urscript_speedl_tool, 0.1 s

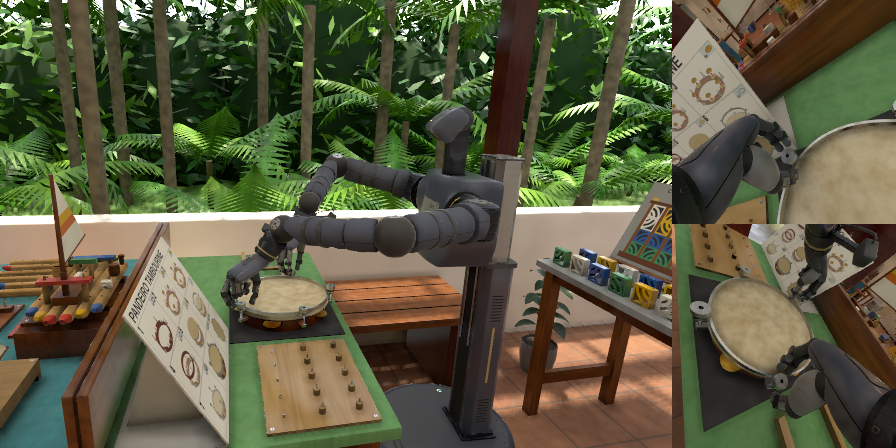R -118 510 1328, 0 100 0, -54 0 -84, 34, tips 14 23 124, 24 71 126, 6 72 125, -10 42 64, -22 40 58. L -227 510 1078, 0 100 0, 93 0 38, 34, tips 15 -22 125, 24 -71 125, 6 -71 126, -10 -41 65, -22 -40 58. Base. Camera 581, 1 26 97, 100 -4 0

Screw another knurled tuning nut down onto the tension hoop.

speedl(in_tool([0.006, -0.002, -0.001, -0.03, 0.01, -1.17]), a=5) # right
rq_move(166) # right
set_thumb([0.000, 0.000, 0.000]) # right
set_index([0.000, 0.000, 0.000]) # right
set_middle([0.000, 0.000, 0.000]) # right
set_ring([0.000, 0.000, 0.000]) # right
set_little([0.000, 0.000, 0.000]) # right
speedl(in_tool([0.000, 0.000, 0.000, 0.06, 0.03, -1.23]), a=5) # left
rq_move(165) # left
set_thumb([0.000, 0.000, 0.000]) # left
set_index([0.000, 0.000, 0.000]) # left
set_middle([0.000, 0.000, 0.000]) # left
set_ring([0.000, 0.012, 0.001]) # left
set_little([0.000, 0.000, 0.000]) # left
set_base([0.000, 0.000, 0.00])
